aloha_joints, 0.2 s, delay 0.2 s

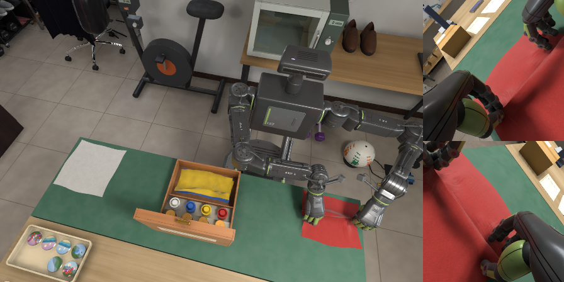R joints 88 -11 -88 82 59 -83 72, 427 196 778, -11 -5 -99, 93 35 -12, 37, tips 15 23 124, 20 71 125, 4 81 124, -13 65 122, -28 69 109. L joints 89 90 -88 116 86 -53 8, 431 372 798, 2 -2 -100, -94 34 -3, 0, tips 18 -38 122, 22 -50 125, 7 -46 125, -13 -47 121, -28 -49 109. Torso joints 227. Base. Camera 862 -153 1864, -53 -12 -84, -24 97 1
[1.553, 1.564, -1.534, 2.028, 1.497, -0.919, 0.143, 0.00, 0.018, -0.038, 0.122, 0.022, -0.050, 0.125, 0.007, -0.046, 0.125, -0.013, -0.047, 0.121, -0.028, -0.049, 0.109, 1.529, -0.185, -1.529, 1.423, 1.027, -1.449, 1.259, 0.39, 0.015, 0.023, 0.124, 0.020, 0.071, 0.125, 0.004, 0.081, 0.124, -0.013, 0.065, 0.122, -0.028, 0.069, 0.109, 0.227, 0.000, 0.000, 0.000]

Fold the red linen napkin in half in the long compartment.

[1.553, 1.564, -1.535, 2.027, 1.498, -0.919, 0.142, 0.00, 0.018, -0.061, 0.111, 0.019, -0.036, 0.117, 0.005, -0.038, 0.120, -0.013, -0.046, 0.121, -0.028, -0.049, 0.109, 1.522, -0.171, -1.557, 1.470, 0.948, -1.420, 1.309, 0.32, 0.015, 0.030, 0.124, 0.021, 0.064, 0.125, 0.004, 0.085, 0.125, -0.013, 0.056, 0.122, -0.028, 0.060, 0.109, 0.227, 0.000, 0.000, 0.000]
